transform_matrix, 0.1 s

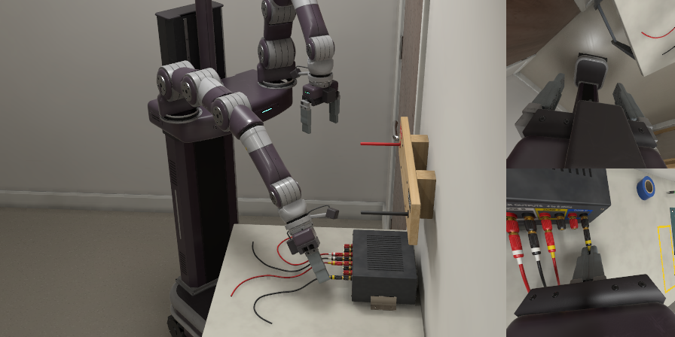R 751 -241 52, 62 0 -79, 62 -62 48, 4. L 408 60 253, 0 0 -100, 0 -100 0, 94. Camera 1772 -1182 1100, -71 52 -47, 61 79 -4
right matrix: 0.487 0.617 0.618 0.751 0.785 -0.620 0.001 -0.241 0.384 0.485 -0.786 0.052; gripper: 0.004
left matrix: 1.000 0.001 -0.001 0.408 0.001 -1.000 0.003 0.060 -0.001 -0.003 -1.000 0.253; gripper: 0.094

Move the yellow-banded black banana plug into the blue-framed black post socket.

right matrix: 0.479 0.617 0.624 0.753 0.786 -0.618 0.009 -0.238 0.392 0.486 -0.781 0.052; gripper: 0.000
left matrix: 1.000 0.001 -0.001 0.409 0.001 -1.000 0.001 0.061 -0.001 -0.001 -1.000 0.252
